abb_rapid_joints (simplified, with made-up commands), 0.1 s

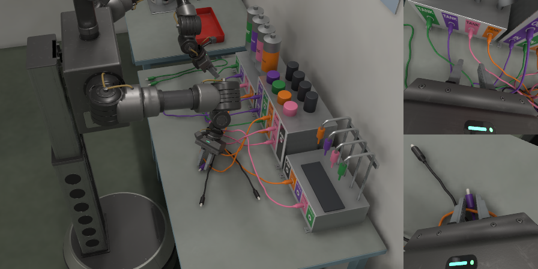R joints 85 2 -131 88 -69 19 135, 390 -167 16, -39 -32 -86, -63 77 1, 24. L joints 102 29 -126 124 -59 -41 0, 536 221 159, 56 0 -83, 0 -100 0, 34. Torso joints 789. Base. Camera 108 -1380 1420, 16 69 -70, 97 -23 -1
T_ROB_R: MoveAbsJ [85.4,1.5,-131.1,88.1,-69.4,19.0,134.8], v10, fine, tool0;
T_ROB_R: g_MoveTo 24.3;
T_ROB_L: MoveAbsJ [102.4,28.7,-125.9,123.9,-58.9,-41.1,0.0], v10, fine, tool0;
T_ROB_L: g_MoveTo 34.4;
Set_torso [789.0];
Set_base [0.0,0.0,0.0];

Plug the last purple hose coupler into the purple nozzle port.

T_ROB_R: MoveAbsJ [85.4,1.5,-131.2,88.1,-69.4,19.0,134.7], v10, fine, tool0;
T_ROB_R: g_MoveTo 0.3;
Set_base [-0.1,0.0,0.0];
